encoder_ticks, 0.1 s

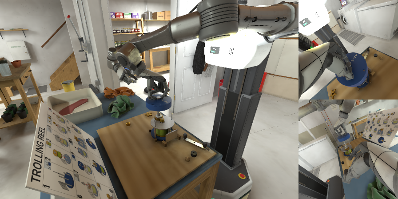R joints 54 66 -60 79 147 -81 -30, 537 -292 212, -71 41 -57, 50 87 0, 21, tips 15 24 122, 17 77 124, 7 47 80, -11 43 71. L joints 91 23 -88 78 125 -104 -117, 562 42 220, 0 18 -98, 98 -21 -4, 7, tips 17 -34 122, 19 -66 124, 7 -48 68, -11 -46 60. Torso joints 803. Base. Camera 852 558 498, -39 -82 -43, -89 44 -4
2664,2799,1362,2944,3721,1131,1708,21,15,24,122,17,77,124,7,47,80,-11,43,71,3083,2315,1052,2939,3469,863,714,7,17,-34,122,19,-66,124,7,-48,68,-11,-46,60,803,0,0,2048

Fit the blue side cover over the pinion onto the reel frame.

2663,2798,1361,2944,3720,1132,1707,21,16,24,122,17,77,124,7,47,80,-11,44,71,3120,2303,998,2968,3469,874,634,0,19,-49,117,21,-51,117,7,-48,67,-11,-46,60,804,0,0,2048
